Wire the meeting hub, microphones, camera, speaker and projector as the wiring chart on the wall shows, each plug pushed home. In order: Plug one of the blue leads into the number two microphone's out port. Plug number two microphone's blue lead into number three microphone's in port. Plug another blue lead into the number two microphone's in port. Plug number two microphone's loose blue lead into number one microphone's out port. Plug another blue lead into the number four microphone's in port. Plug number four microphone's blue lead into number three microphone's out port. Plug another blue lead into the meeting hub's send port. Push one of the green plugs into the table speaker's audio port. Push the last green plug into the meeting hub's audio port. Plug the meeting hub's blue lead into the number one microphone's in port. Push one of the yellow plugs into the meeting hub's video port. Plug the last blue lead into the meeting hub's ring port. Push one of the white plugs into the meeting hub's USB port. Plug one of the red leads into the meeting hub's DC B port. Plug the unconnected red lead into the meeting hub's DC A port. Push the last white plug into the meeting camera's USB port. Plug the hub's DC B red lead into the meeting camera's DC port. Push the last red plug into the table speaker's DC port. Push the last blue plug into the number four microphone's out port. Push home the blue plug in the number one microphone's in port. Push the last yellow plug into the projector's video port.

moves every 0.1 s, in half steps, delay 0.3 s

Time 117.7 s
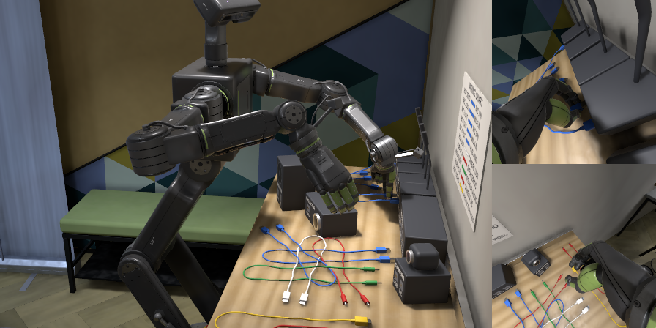C520 R556628539538584539542522412019t515530625i521564625m504564625r488565622l473567609e453596523 L618689685511599501485503401009t514465624i523441625m506441625r490457556l478458551e571615719

L506498500
L504498501
L504498501
L503498500
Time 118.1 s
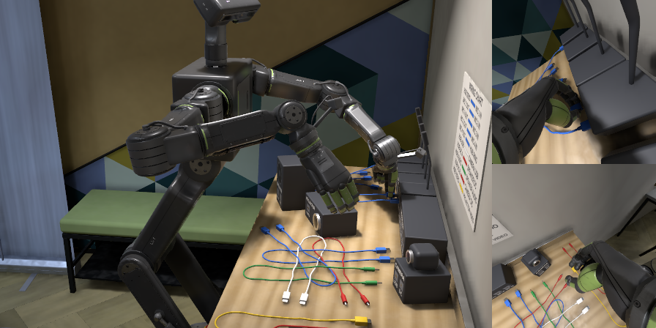C520 R556628539538584539542522412019t515530625i521564625m504564625r488565622l473567609e453596523 L619689684511599501485503401009t514465624i523441625m506441625r490457556l478458551e571615717

hold
L503498500
hold
hold
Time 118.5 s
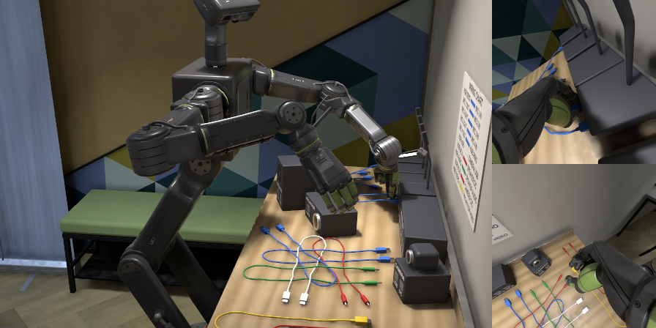C520 R556628539538584539542522412019t515530625i521564625m504564625r488565622l473567609e453596523 L620689684511599502485503401009t514465624i523441625m506441625r490457556l478458551e571615716

hold
L507496498504488498500t510450466i495529485m499529482
L511494496510478498500
L513494498514484496500t510450465m499529481
L510496498515494497500
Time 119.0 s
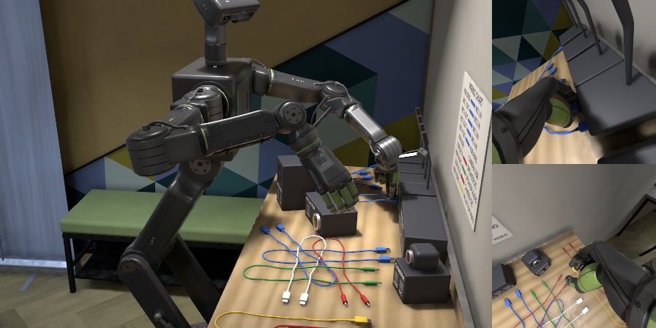C520 R556628539538584539542522412019t515530625i521564625m504564625r488565622l473567609e453596523 L620689684511599502486504401009t513465624i523441625m506441625r490457556l478458551e571615716

L511498499511500496500
L513498501
L513498501494500498500
L513498501484500500500t514450465m499530480
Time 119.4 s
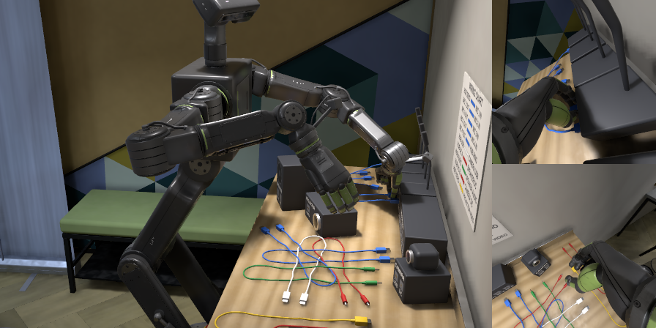C520 R556628539538584539542522412019t515530625i521564625m504564625r488565622l473567609e453596523 L621689683511599513495514401009t512465624i524442625m506440625r490457556l478458551e572617707

L513496501479500500500
L513496498477502499500
L513494498480502499500
L514492499486500498500
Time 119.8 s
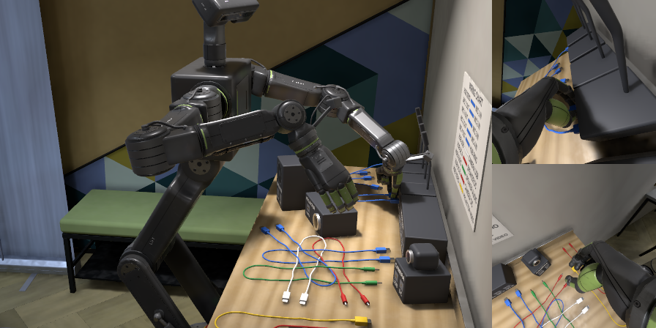C520 R555628539538584539543522412019t515530625i521564625m504564625r488565622l473567609e453596523 L622689684510599507495508400008t510464623i524442625m506440625r490457556l478458551e572617708

L515494497496500499500
L515494497505500497500t516449464i495526486
L517494496508500497500t514448462i495526485m499528482
L517496496507500495500
